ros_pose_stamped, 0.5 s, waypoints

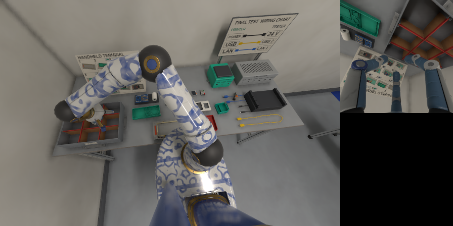R 339 464 215, 44 5 -89, 2 100 7, 44, tips 0 -30 147, 26 15 146, -26 15 147. Base. Head -7 63. Camera 3 143 786, 45 -6 -89, -13 -99 0
pose: {position: {x: 0.3391, y: 0.4642, z: 0.2146}, orientation: {x: 0.018, y: 0.973, z: 0.030, w: 0.228}}
gripper: {position: 0.0438}
thumb: {thumb_x: 0.0000, thumb_y: -0.0300, thumb_z: 0.1466}
index: {index_x: 0.0259, index_y: 0.0150, index_z: 0.1463}
middle: {middle_x: -0.0259, middle_y: 0.0149, middle_z: 0.1468}
base: {forward: 0.0000, left: 0.0000, turn_left: 0.000}
head: {pan: -0.127, tilt: 1.099}

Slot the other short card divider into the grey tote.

finished: true
